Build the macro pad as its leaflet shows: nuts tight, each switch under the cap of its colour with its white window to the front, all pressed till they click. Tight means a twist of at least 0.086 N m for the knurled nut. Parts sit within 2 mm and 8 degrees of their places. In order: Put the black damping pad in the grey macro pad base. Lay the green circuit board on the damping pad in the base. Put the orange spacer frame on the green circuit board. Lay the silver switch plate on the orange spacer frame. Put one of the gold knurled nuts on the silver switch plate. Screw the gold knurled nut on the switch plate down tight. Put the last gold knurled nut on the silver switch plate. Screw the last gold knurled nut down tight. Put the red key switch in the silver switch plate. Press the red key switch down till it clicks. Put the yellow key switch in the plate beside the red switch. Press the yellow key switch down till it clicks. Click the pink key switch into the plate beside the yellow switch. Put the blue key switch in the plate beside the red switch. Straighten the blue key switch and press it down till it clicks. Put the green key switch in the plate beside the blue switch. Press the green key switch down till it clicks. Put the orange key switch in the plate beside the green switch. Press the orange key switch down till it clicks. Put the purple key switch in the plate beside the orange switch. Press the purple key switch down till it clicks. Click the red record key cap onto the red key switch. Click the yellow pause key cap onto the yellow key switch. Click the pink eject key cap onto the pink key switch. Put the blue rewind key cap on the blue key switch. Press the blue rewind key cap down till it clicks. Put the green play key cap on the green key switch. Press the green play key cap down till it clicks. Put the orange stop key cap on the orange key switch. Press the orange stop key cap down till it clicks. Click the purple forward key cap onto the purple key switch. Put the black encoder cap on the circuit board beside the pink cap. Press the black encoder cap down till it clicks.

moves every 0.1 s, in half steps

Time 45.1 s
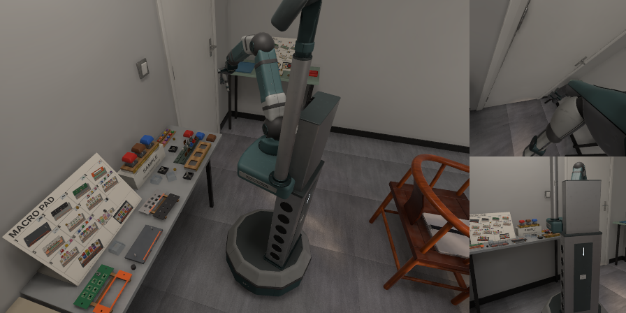C541 R484670618500600500464500593096t515488623i521606624m504606625e527580518

hold
Rm500498500
Ri498500500m500481499
Ri496500500m500456485
Ri495500500m501444462
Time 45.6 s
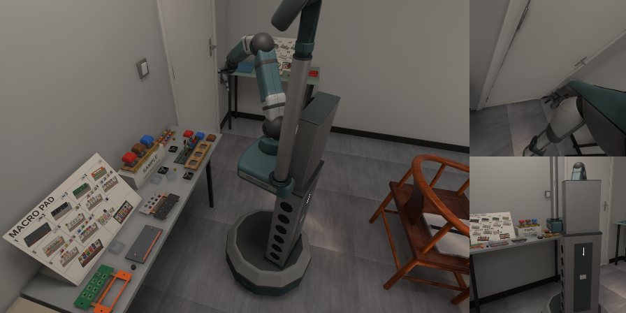C541 R484670618500600500464500593086t515488623i518605624m504574618e527580518

Rm502457456
Ri498500500m502481468
hold
Rm501499493
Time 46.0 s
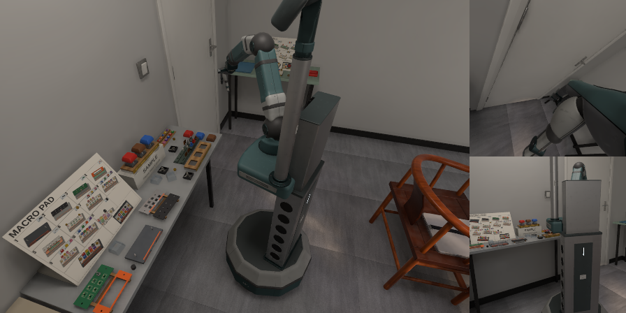C541 R484670618500600500464500593071t515488623i516605624m506544579e527580518

Rt500501500i499499500m500500495
R488496493500498500500t500511501i499489501
R470492483500494500500t500514501
R445484469500490500500t500514499i500485496
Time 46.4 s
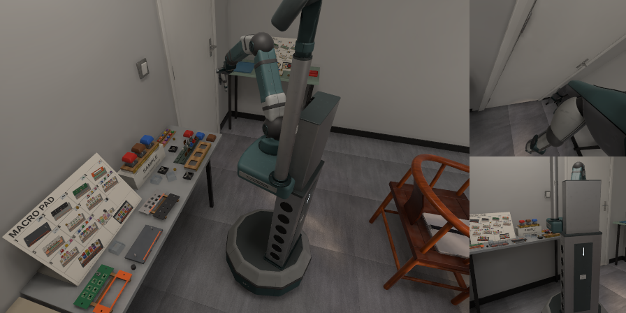C541 R481669617500600500462500593058t515497624i515596625m506544575e527579517

R422478459500486500500t500511493i500487489
R408474451499482502500t500508492i500493493
R402474446499482502500t500504494i500496492
R400474445499482502500t500504493
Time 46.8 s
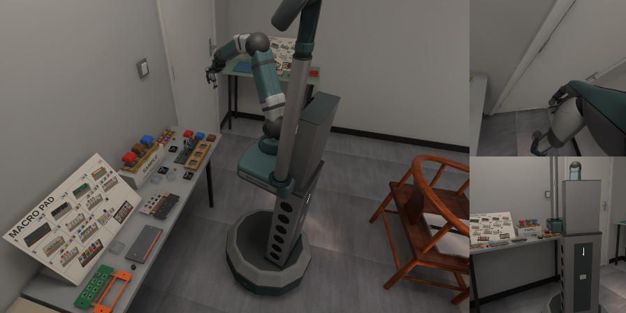C541 R464664607499600500452500587040t515509617i515584616m506544575e522578513

R400472445500480503500t500504499i501497499m500500499
R398474441500480503500t500509498i501492499m500500497
R401478438499482502500t500500498i500501500m500499500
R403482432499482502500m500500501
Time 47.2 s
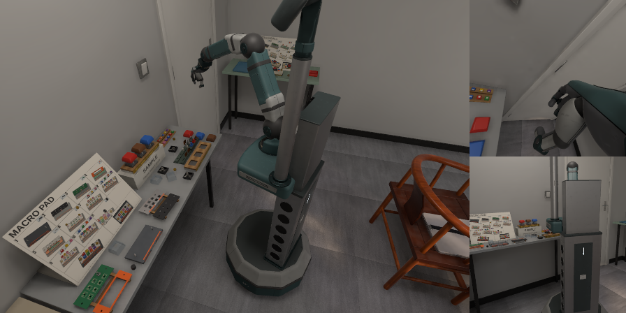C541 R444659596498600499440500580030t516515614i516578614m506544573e517578510

R407486427499480502500i499505500
R409492421499480502500
R415496418499482502500
R418500414499482502500
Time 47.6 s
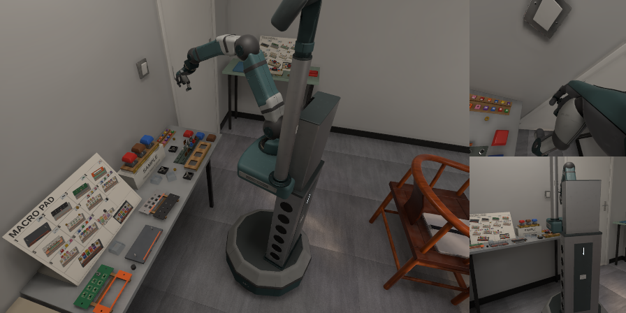C541 R426657581498600498430500571036t516511612i515582614m506544574e511578506

R420502412499480502500
R419502409499480502500
R422504409499482502500
R426504407499482502500
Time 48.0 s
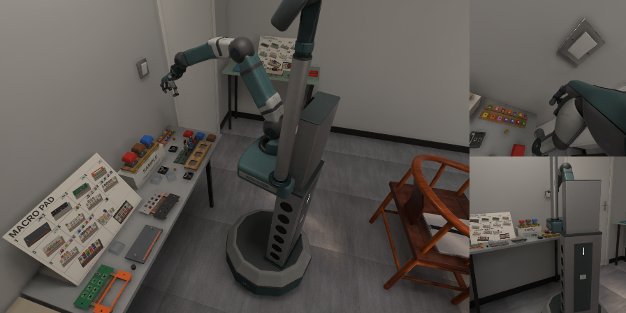C541 R410657563498600498421500561037t516511612i515582614m506544574e506579501

R432504404499482502500
R434506401499482502500
R440508397499482502500
R445510394499482502500
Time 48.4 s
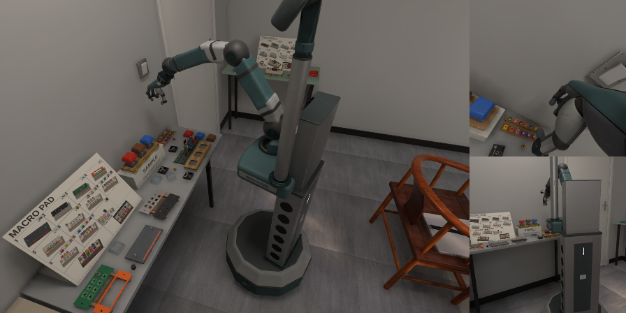C541 R396659541497600496412500548037t516511612i515582614m506544574e501581496

R452510392499482502500
R453512391499482502500
R456512390499482502500
R457512389499482502500
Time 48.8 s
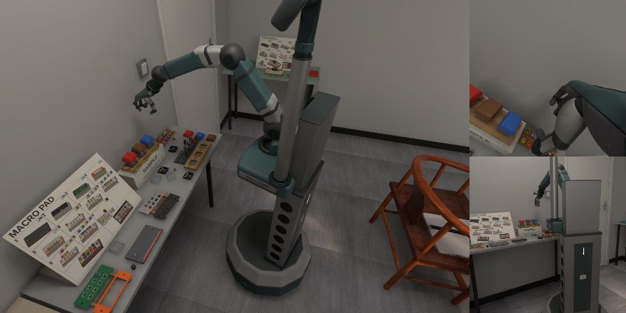C541 R386661519497600495407499536037t516511612i515582614m506544574e497582490

R460512389499482502500
R464514387499482502500
R470514386499482502500
R476516386499482502500
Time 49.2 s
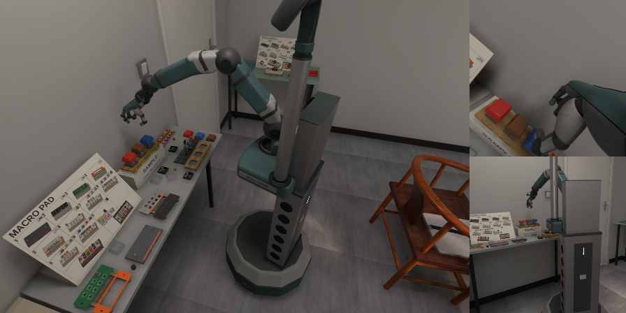C541 R380664496497600494403499524037t516511612i515582614m506544574e493583484

R481516385497482500500
R487518385497482500500
R491518383499482502500
R495520381499482502500
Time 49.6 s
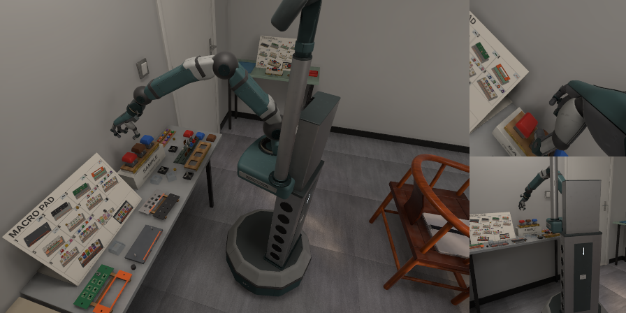C541 R377668473498600493401498511037t516511612i515582614m506544574e490585476

R497518382498482499500
R498520384498482499500
R501520383499482502500
R505522385499482502500
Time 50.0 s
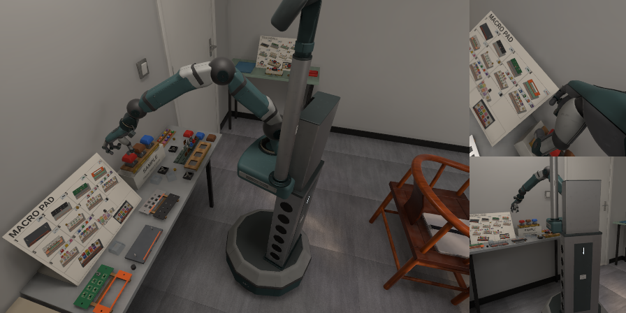C541 R377672449499600493400498498037t516511612i515583614m506544574e488587469

R511522384497484500500
R517524386497484500500
R522524386497482500500
R527526387499482502500
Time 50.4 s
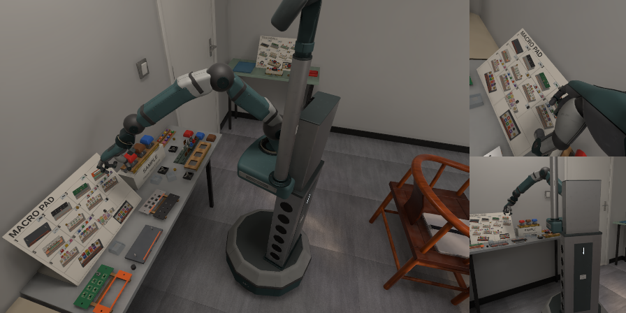C541 R380677426500600491401498485037t516511612i515583614m506544574e487589460

R531526388497482500500
R534528390498484499500
R536526392498484499500
R536526392497482500500
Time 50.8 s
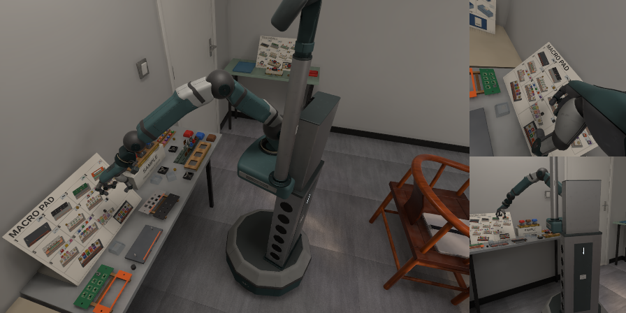C541 R387683404501600491404499473037t516511612i515583614m506544574e487592452

R539530391499482502500
R542532394498484499500
R546536398498484499500
R551538402497484500500
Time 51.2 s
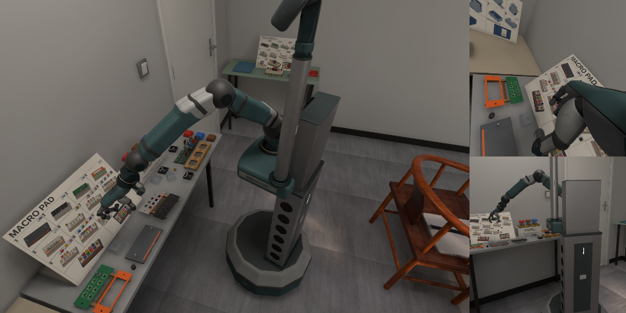C541 R396690383503599490408499462037t516511612i515583614m506544574e487596443

R555542406499484502500
R557544410497484500500
R562548411498484499500
R565548413498484499500
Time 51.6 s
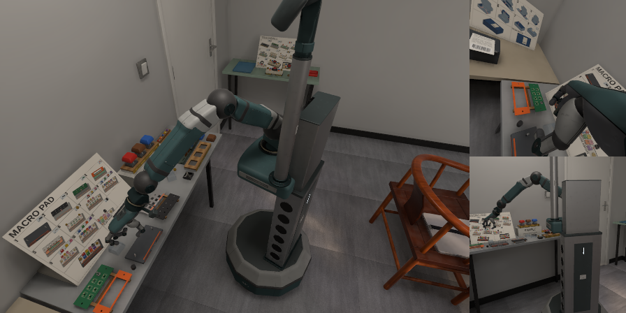C541 R408700365504599490412499452037t516511612i515583614m506544574e489601434

R566550415498484499500
R565548416497484500500
R565550416498484499500
R564548418498486499500
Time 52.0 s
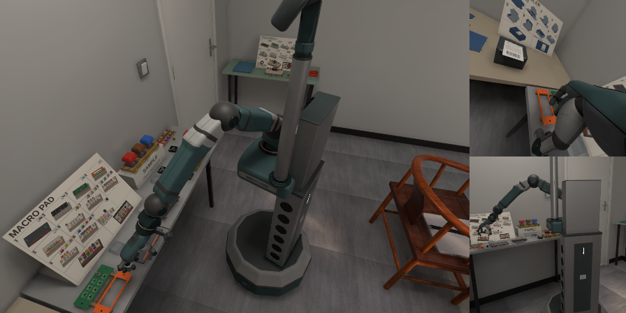C541 R421710348506599490418499442037t516511612i515583614m506544574e491607424

R560544422498486499500
R550538435497488500500
R538528451499490502500
R524516471
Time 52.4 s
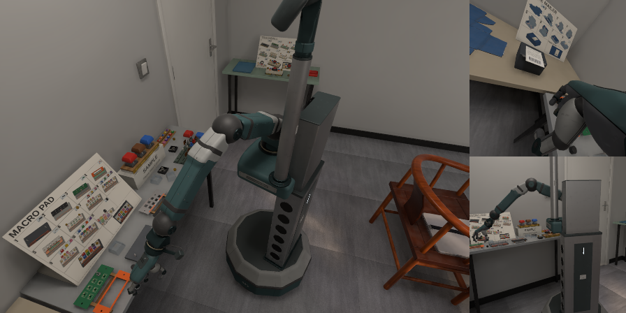C541 R429717337506599490423498436037t516511612i515583614m506544574e493614417

R512506486
hold
hold
R503498500500500500500
B498500497
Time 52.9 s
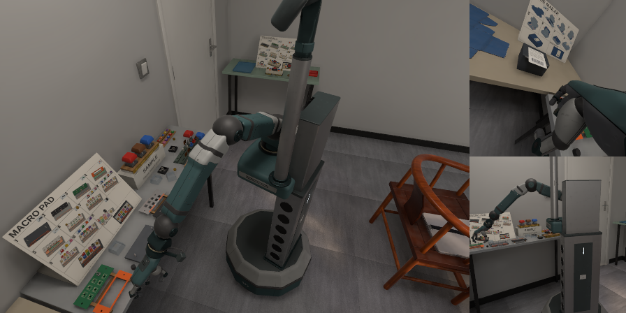C541 R430718335506599490424498436037t516511612i515583614m506544574e494615416

B494500491
B489500481
R500500500 B483500471
R497500503 B477501461
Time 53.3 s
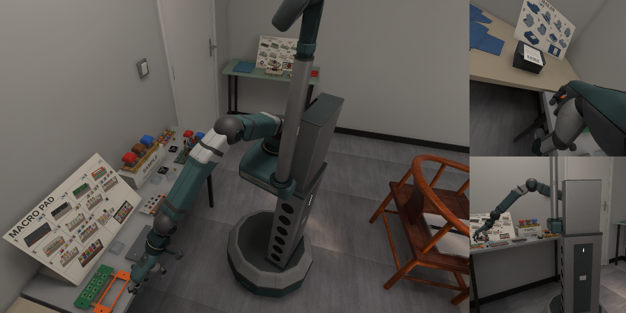C541 R428717339506599489421498439037t516511612i515583614m506544574e495615417

B472501453
B467502445
B463502438
B459503431
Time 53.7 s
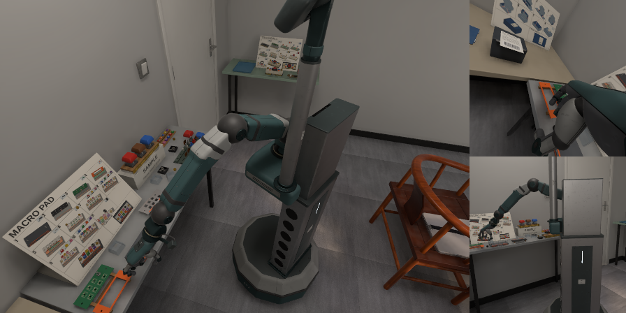C541 R421718350504599489413498450037t516511612i515583614m506544574e498615419

R499500502 B455503427
B453503422
B451504419
B450504415
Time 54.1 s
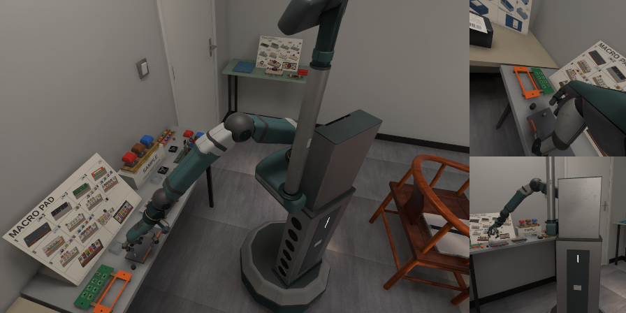C541 R412718373502599488404498473037t516511612i515583614m506544574e503615420

B448504415
B448504416
B449504416
B451504418
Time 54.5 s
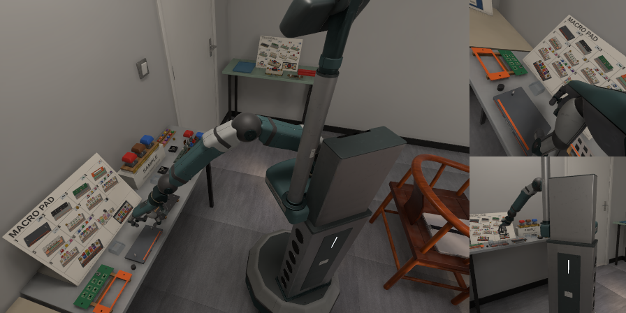C541 R410718397499599488400498497037t516511612i515583614m506544574e510615421

B453504422
B456504427
B459503433
B463503440
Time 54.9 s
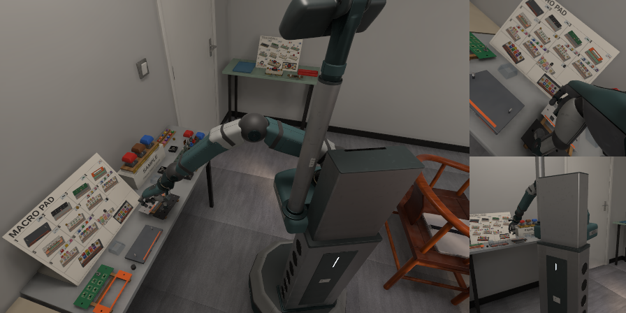C541 R413718419496599489402498519037t516511612i515583614m506544574e515615420

B467502448
R500498500 B472502455
B478502464
R500500500 B484501472
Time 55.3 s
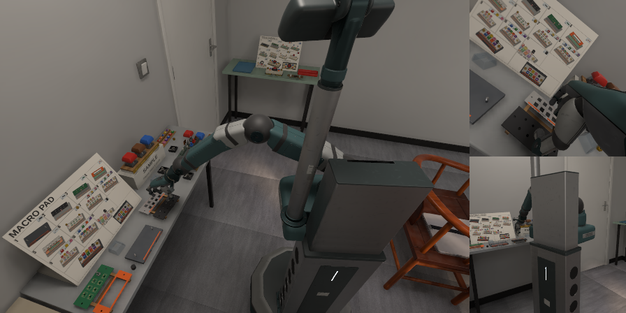C541 R417717431494599489405498532037t516511612i515583614m506544574e519615418

B489501482
R501500498
R500498497
hold
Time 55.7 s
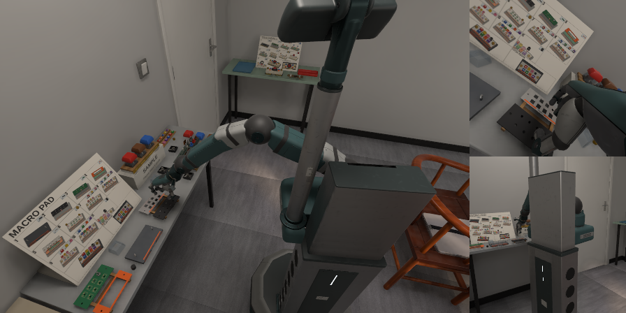C541 R418717432494599489406498535037t516511612i515583614m506544574e519614417

hold
hold
hold
hold
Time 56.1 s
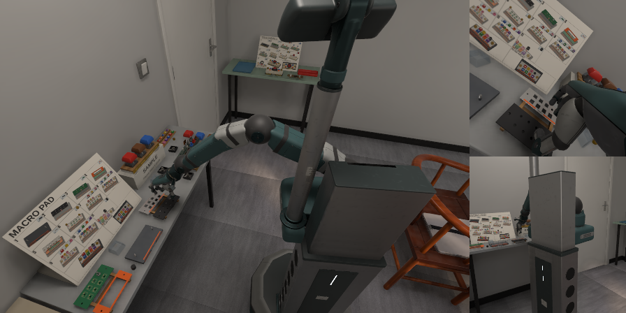C541 R418717433494599489406498535037t516511612i515583614m506544574e519615418

hold
hold
R504520498 B500500500
R510540498499502502500
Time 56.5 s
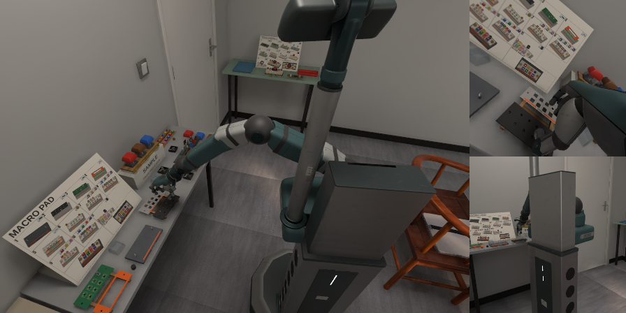C541 R418720433494599489406498535037t516511612i515583614m506544574e519615418

R512548495
R511540496497502500500
R507526498
hold
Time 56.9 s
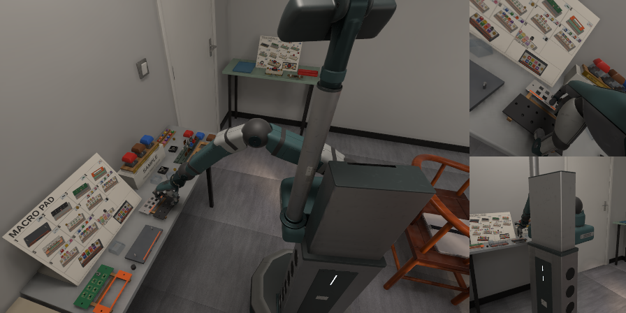C541 R420727432494599488407498537037t516511612i515583614m506544574e518619418

R500500500
hold
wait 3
R498514499t499498502i500501502
R498528499
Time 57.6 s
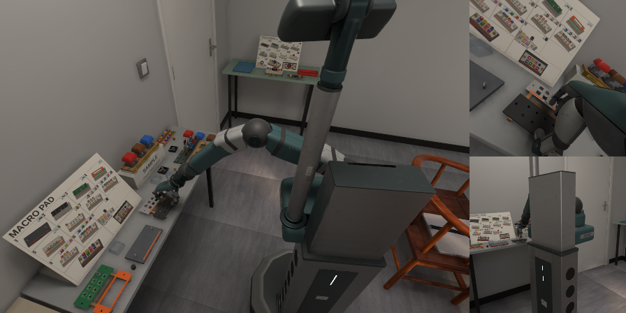C541 R420728432494599488407498537037t515511613i515583614m506544574e517620418

R498534499
R498526499t500500501
R500522500
R500518500
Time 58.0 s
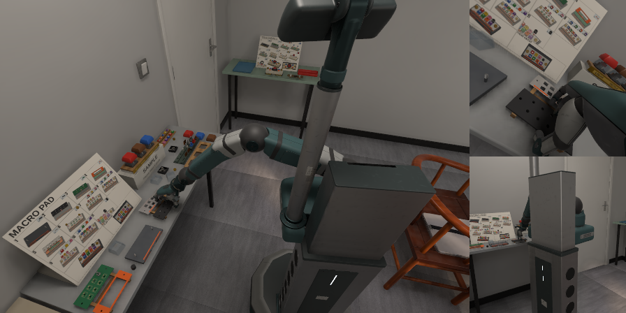C541 R420733432494599488407499537039t515510614i515584616m506544574e516624418

hold
hold
hold
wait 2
Rt501505493i501495493
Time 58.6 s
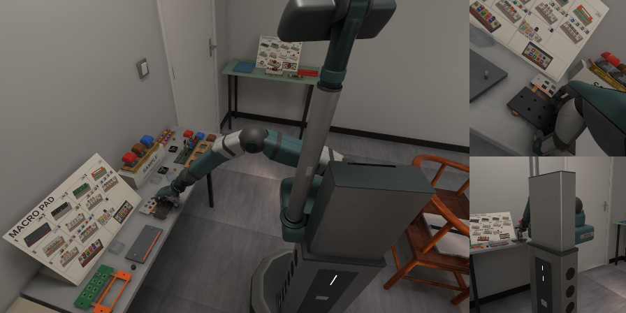C541 R420735432494599488407499537038t515510615i515584616m506544574e515625418

R500500500
Rt501505493i501496493
Rt500500502i500499502
Rt499502504i500496504m500500497
